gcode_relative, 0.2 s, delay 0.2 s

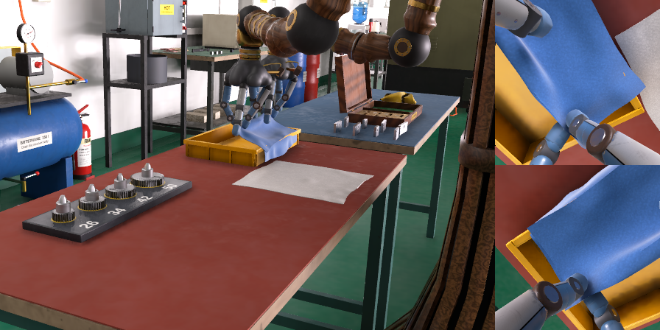R 583 -326 104, 1 1 -100, 97 22 1, 0, tips 0 2 178, 116 0 177, 0 22 176, -116 0 177. L 581 -115 104, 2 1 -100, -98 -22 -2, 0, tips 0 -4 177, 115 0 177, 1 -23 177, -123 0 175. Base. Camera -105 1399 424, 39 -88 -26, -91 -42 4

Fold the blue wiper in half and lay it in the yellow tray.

T1 G91 G1 X15.5 Y-0.3 Z-14.6 A0.0 B0.0 C0.0 S0.0
T2 G91 G1 X15.4 Y-0.1 Z-14.4 A0.1 B0.2 C0.1 S0.0
